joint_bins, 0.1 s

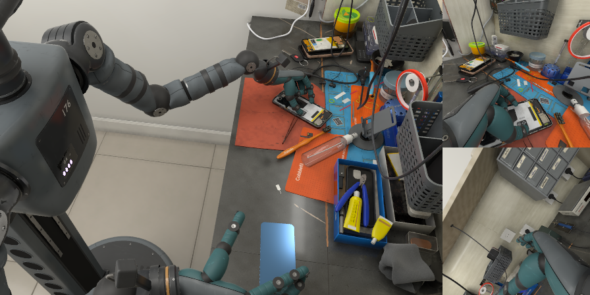R joints -2 28 -3 140 17 -40 112, 456 -122 1025, 59 81 7, 81 -58 -9, 96, tips 15 -12 123, 21 106 124, 4 106 125, -13 107 122, -28 104 102. L joints 19 23 26 78 24 -54 38, 547 435 782, 54 -35 -76, -55 -83 -1, 30, tips 17 -14 125, 15 -74 125, 6 -45 63, -10 -43 56, -21 -42 51. Torso joints 658. Camera 423 -360 1533, -9 62 -78, 99 15 0

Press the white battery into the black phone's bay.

128 128 128 128 128 128 128 255 128 128 128 128 128 128 128 128 128 128 128 128 128 128 128 128 127 128 127 129 130 127 40 128 128 128 128 128 128 128 128 128 128 128 128 128 128 128 128
